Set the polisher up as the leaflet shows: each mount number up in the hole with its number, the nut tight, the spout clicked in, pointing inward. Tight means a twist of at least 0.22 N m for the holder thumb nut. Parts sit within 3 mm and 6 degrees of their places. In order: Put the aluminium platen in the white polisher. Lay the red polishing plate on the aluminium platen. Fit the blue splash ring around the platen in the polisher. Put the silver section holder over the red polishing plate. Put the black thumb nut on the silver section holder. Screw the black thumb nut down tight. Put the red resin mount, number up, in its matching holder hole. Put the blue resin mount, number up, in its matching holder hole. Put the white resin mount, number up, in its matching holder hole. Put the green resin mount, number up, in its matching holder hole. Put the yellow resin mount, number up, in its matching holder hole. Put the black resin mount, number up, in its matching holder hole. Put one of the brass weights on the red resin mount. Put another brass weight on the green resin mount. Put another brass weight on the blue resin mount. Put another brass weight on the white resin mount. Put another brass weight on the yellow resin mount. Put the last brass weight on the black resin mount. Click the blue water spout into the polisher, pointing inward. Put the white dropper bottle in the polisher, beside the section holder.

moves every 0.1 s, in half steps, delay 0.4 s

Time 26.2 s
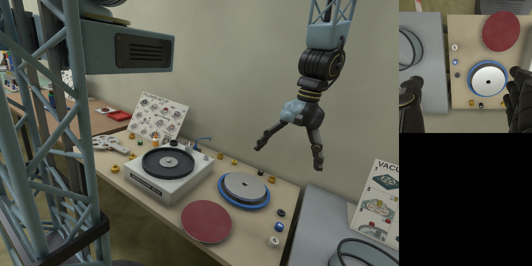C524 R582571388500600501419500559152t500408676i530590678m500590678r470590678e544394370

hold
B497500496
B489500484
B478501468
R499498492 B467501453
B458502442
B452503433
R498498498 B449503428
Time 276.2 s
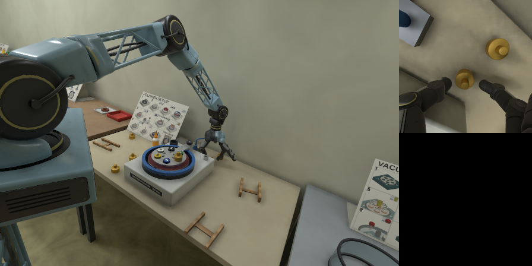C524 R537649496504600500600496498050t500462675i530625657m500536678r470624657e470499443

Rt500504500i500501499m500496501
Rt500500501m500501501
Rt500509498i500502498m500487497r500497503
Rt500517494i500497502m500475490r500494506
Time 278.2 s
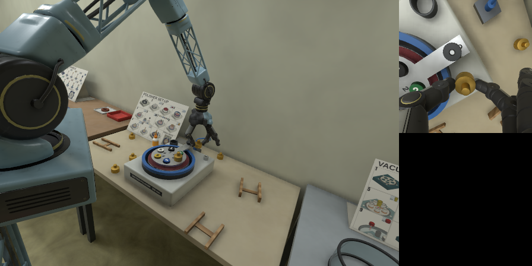C524 R509615473504600502591495541033t500470675i530605672m500527677r470599675e456454424

R467488472498490502500
R483494488r500498501
Rm500476491
hold
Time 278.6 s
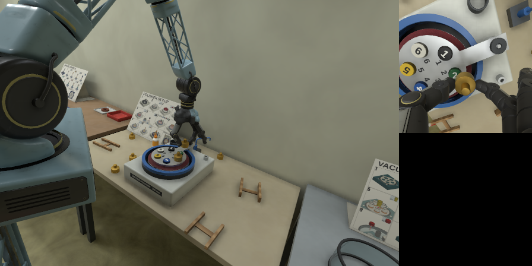C524 R495610462504600503585495553033t500470675i530605672m500527677r470597676e450444417

hold
R502522498
R500544500
R500550500
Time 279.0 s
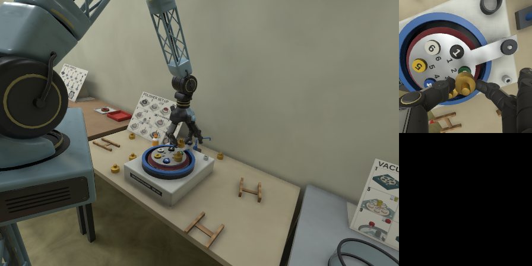C524 R492610459503600502583496556033t500470675i530605672m500527677r470595676e448441415

R500534500
R500520498
R502516498
R502510500
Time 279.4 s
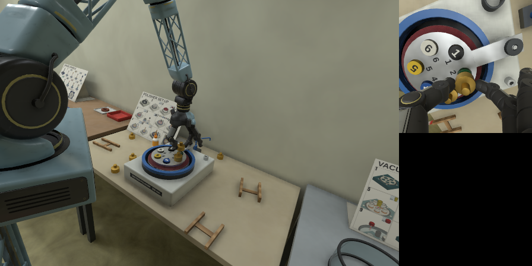C524 R492617459503600502583497556033t500470675i530605672m500527677r470595677e451446418

hold
hold
Rm500475491
hold
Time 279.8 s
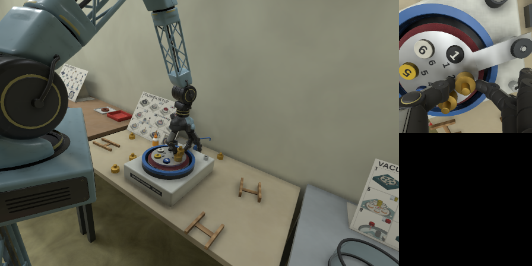C524 R492620459503600502583497556033t500470675i530605672m500527677r470595677e453448420

R500500500t500509498i500501499m500487496
Rt500501500i500501500m500499500
R500498500t500499500m500501500
Ri500502499
R502496500t500499500m500500499
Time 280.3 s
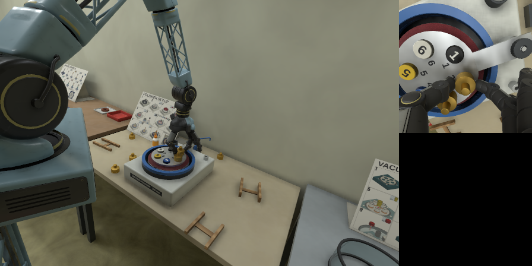C524 R492620459503600502583496556033t500470675i530605672m500527677r470595677e453448420

Ri500499501m500501500
R500496500t500495500i500501500m500505500r500502499
Rt500494500i500509493m500506501r500516491
Ri500509494r500522487
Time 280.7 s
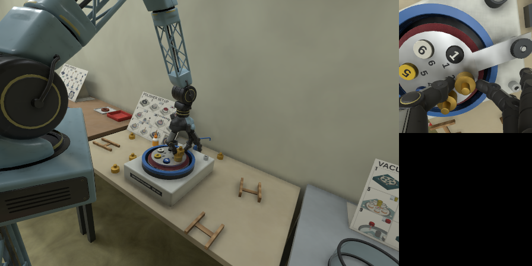C524 R492620459503600502583496556037t500468676i530606672m500529678r470595677e453448420

Rt500498500i500512492r500522486
Ri500512491r500515489
R500496500r500509492
R500482500i500505496r500506495
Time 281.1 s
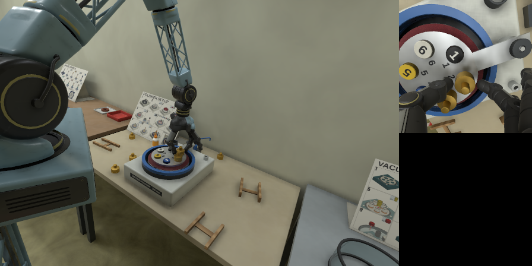C524 R492619459503600502583496556047t500463676i530611668m500534678r470607670e453448420

R500466500t500499500i500505496m500502500
R496460500500496500500
R490466501500492500500
R469480511500484500500i500502498
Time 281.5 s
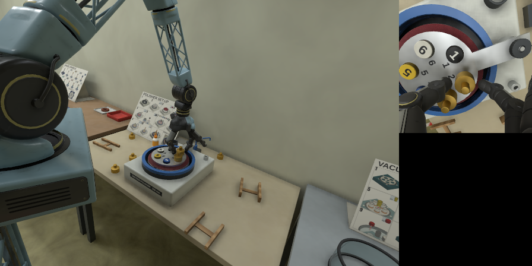C524 R492619459503600502583496556049t500462676i530620661m500534678r470621660e453448420

R441494520500478500500
R416508529500472500500
R404516534498468500500i500503497
R397522537498466500500
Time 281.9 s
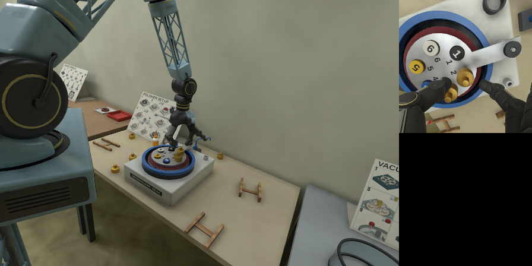C524 R490612460503600503580496560051t500462676i530623659m500536678r470625657e449442415

R397524537500466500500
R397526537500468500500
R398526535500468500500
R397528537500468500500
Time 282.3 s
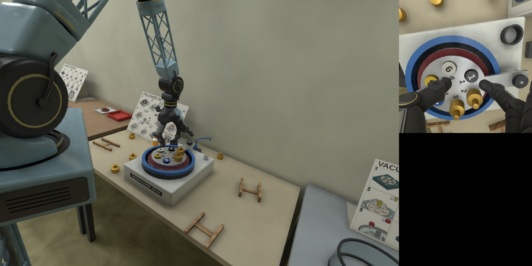C524 R474614466503600502567496574051t500462676i530622659m500536678r470624657e443442417

R397530537502468500500
R402538533502466500500
R408546532500464500500
R421556527500466502500
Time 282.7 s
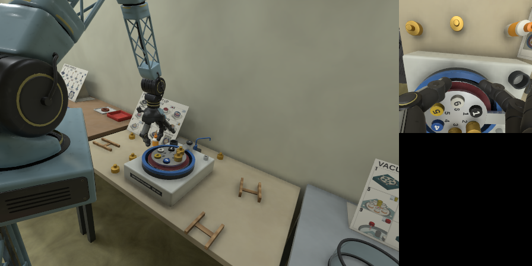C524 R453619473502600503549496587051t500462676i530622659m500536678r470624657e433446423

R437562523500468502500
R462556514502474500500
R481546506502482500500
R494526501
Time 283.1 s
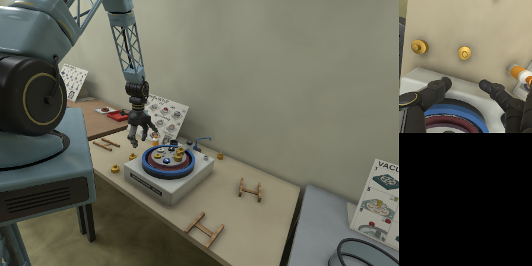C524 R432629480502600503524497597051t500462676i530622659m500536678r470624657e422454431

hold
R500498498500500500500
hold
hold
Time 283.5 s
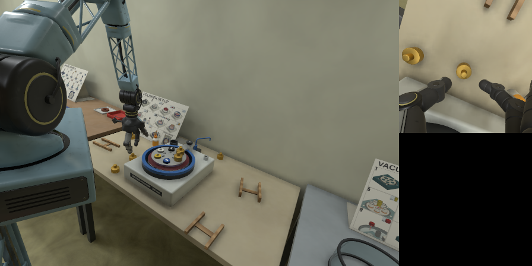C524 R427638482501600504511496599051t500462676i530622659m500536678r470624657e421462437

R500522498
R498544498
R496560496
R498554500t500502500i500502498m500498500
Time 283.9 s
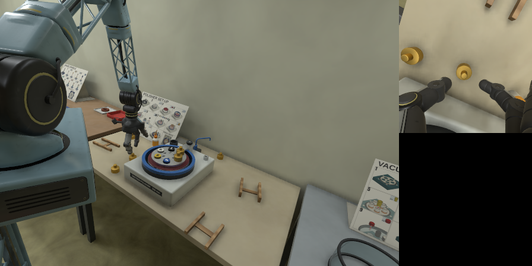C524 R427638482501600504511496599051t500462676i530622659m500536678r470624657e421462436

R500542498t500505500m500495500
R502528500
R500514500t500505500i500503497m500495500
R500506498t500505500m500495500
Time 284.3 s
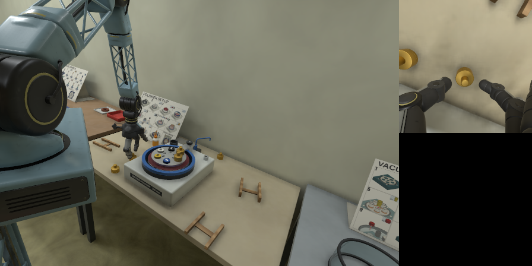C524 R426648482501600503511497599051t500462676i530622659m500536678r470624657e421469441

Rt500505500m500495500
Rt500502499m500496499
Rt500510497i500501499m500484495r500498502
Rt500518494i500498502m500472489r500494505
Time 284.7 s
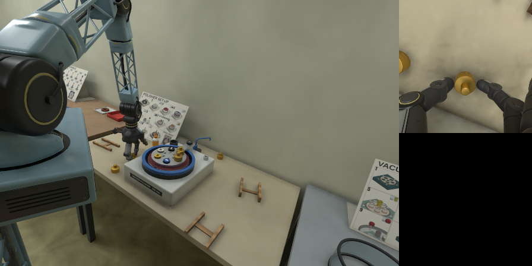C524 R426652482501600503511497599041t500467676i530621660m500531678r470624657e421473443

Rt500521493i500494505m500469487r500491508
R500486500t500521493i500493506r500491507
R500466500i500492506m500471489r500492506
R502438498500496500500t500519494i500494504m500472490r500492506
R505410494500488500500t500518494i500495504m500473490r500492505
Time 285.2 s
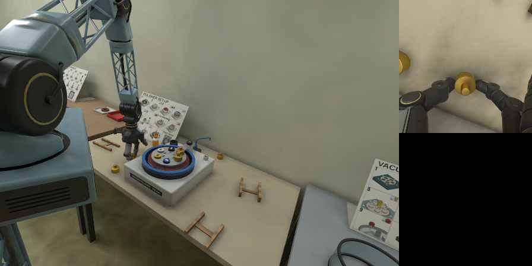C524 R426652482501600504511496599034t500470675i530619662m500527678r470623659e421473443

R513394489500482500500t500517494i500496503m500474490r500493505
R527390477500480500500t500516495i500495503m500475491r500496502e523410434
R546400463498478500500i500498501m500476491r500496502e538416432
R562414450498476502500t500515495r500499500e554426431
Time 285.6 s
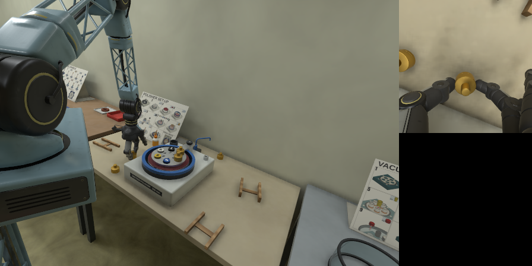C524 R427644482501600504509496600033t500471675i530610669m500527678r470611668e422464438

R575436438498476502500i500498501r500496502e567440437
R584454429498478500500i500496502m500477492r500495502e575452442
R589468425498480500500e576464446
R593478426498482500500i500496502r500495502e578472448
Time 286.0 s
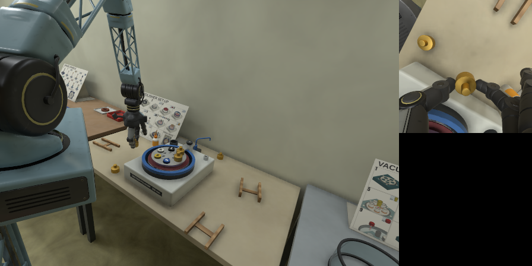C524 R433623476501600504494496600033t500471675i530606672m500527678r470604672e429447424

R593482424498482502500i500496502r500495502e578478448
R593482424500482500500
R591482425500482500500
R586484429500482500500i500497501
